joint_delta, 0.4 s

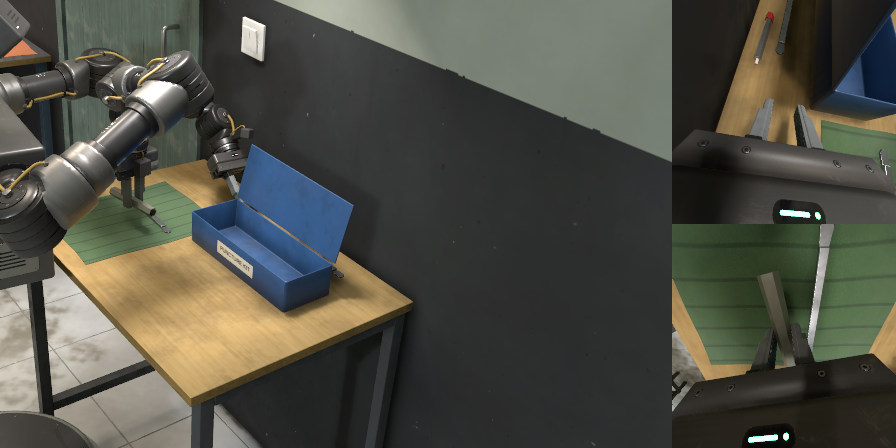R joints 117 -12 -103 100 -66 23 98, 394 84 63, -1 0 -100, 96 29 -1, 22. L joints 93 21 -101 72 -36 30 -108, 652 9 48, 4 -76 -65, -100 -8 3, 30. Torso joints 573. Base. Camera -240 -1473 934, 55 69 -48, 81 -57 10

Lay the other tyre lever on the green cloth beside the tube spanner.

R442457471423496462589479 L454432521386556537488500 B500500500
